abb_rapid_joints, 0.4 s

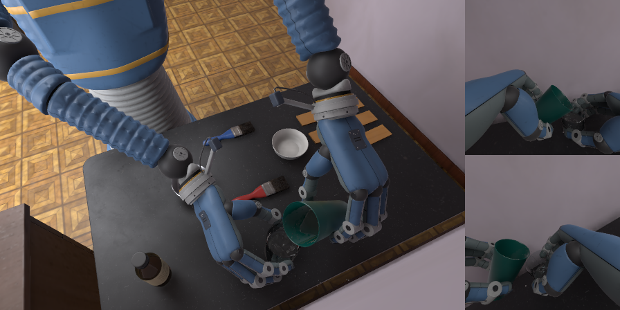R joints 76 -12 58 36 7 24 2, 966 240 74, 41 78 -48, 88 -47 0, 71, tips 26 24 198, 37 121 199, 7 122 200, -22 117 193. L joints 113 3 -13 69 116 -24 -95, 964 340 140, 25 -30 -92, -96 -17 -21, 69, tips 27 -26 198, 37 -121 200, 7 -120 200, -22 -115 193. Torso joints 243. Camera 1093 90 722, -52 19 -83, 39 92 -4
T_ROB_R: MoveAbsJ [76.3,-11.6,57.8,35.8,7.3,24.0,2.1], vmax, fine, tool0;
T_ROB_R: g_MoveTo 71.0;
T_ROB_R: Set_thumb [26.3,24.5,197.8];
T_ROB_R: Set_index [36.8,120.9,199.4];
T_ROB_R: Set_middle [7.1,121.9,199.7];
T_ROB_R: Set_ring [-21.8,116.7,193.2];
T_ROB_L: MoveAbsJ [112.6,3.4,-13.4,69.3,115.7,-23.6,-95.2], vmax, fine, tool0;
T_ROB_L: g_MoveTo 68.6;
T_ROB_L: Set_thumb [26.8,-25.8,197.9];
T_ROB_L: Set_index [36.5,-120.6,199.8];
T_ROB_L: Set_middle [6.9,-120.0,199.5];
T_ROB_L: Set_ring [-21.7,-115.3,193.4];
Set_torso [243.1];

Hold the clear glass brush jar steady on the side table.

T_ROB_R: MoveAbsJ [76.2,-11.4,57.9,35.9,6.8,23.9,2.5], vmax, fine, tool0;
T_ROB_R: g_MoveTo 56.4;
T_ROB_R: Set_thumb [25.7,46.5,194.7];
T_ROB_R: Set_index [36.6,108.7,197.5];
T_ROB_R: Set_middle [7.3,113.8,197.4];
T_ROB_R: Set_ring [-21.7,115.3,192.8];
T_ROB_L: MoveAbsJ [110.9,8.5,-10.0,67.0,110.3,-28.0,-89.0], vmax, fine, tool0;
T_ROB_L: g_MoveTo 54.1;
T_ROB_L: Set_thumb [28.1,-48.9,194.8];
T_ROB_L: Set_index [36.6,-108.4,197.2];
T_ROB_L: Set_middle [7.2,-112.0,197.6];
T_ROB_L: Set_ring [-21.5,-113.8,192.7];
